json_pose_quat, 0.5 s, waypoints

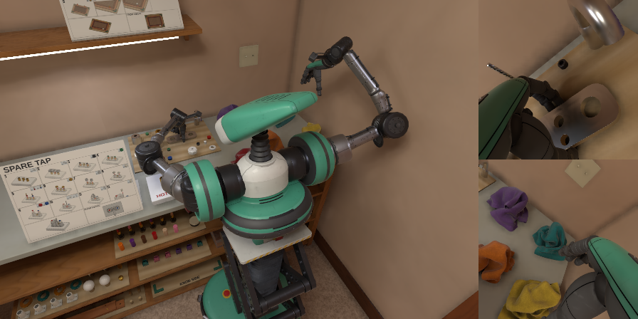R 331 -372 388, 0 0 -100, 100 0 0, 96, tips 15 -12 123, 21 106 124, 4 106 125, -13 107 122, -28 104 102. L 710 137 23, 0 0 -100, -100 0 0, 60, tips 15 -9 125, 24 -85 126, 6 -84 125, -10 -40 66, -21 -39 60. Base. Camera -540 335 920, 69 -30 -66, -40 -92 0
{"right": {"position": [0.331, -0.372, 0.388], "rotation": [0.001, 0.707, 0.707, -0.001], "gripper": 0.096, "thumb": [0.015, -0.012, 0.123], "index": [0.021, 0.106, 0.124], "middle": [0.004, 0.106, 0.125], "ring": [-0.013, 0.107, 0.122], "little": [-0.028, 0.104, 0.102]}, "left": {"position": [0.710, 0.137, 0.023], "rotation": [0.002, -0.706, 0.708, 0.002], "gripper": 0.060, "thumb": [0.015, -0.009, 0.125], "index": [0.024, -0.085, 0.126], "middle": [0.006, -0.084, 0.125], "ring": [-0.010, -0.040, 0.066], "little": [-0.021, -0.039, 0.060]}, "base": [0.000, 0.000, 0.000]}

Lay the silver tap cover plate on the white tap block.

{"left": {"position": [0.710, 0.137, 0.022], "rotation": [0.000, -0.707, 0.708, 0.003], "gripper": 0.041, "thumb": [0.016, -0.023, 0.124], "index": [0.023, -0.077, 0.126], "middle": [0.006, -0.076, 0.124], "ring": [-0.010, -0.040, 0.064], "little": [-0.021, -0.039, 0.058]}}
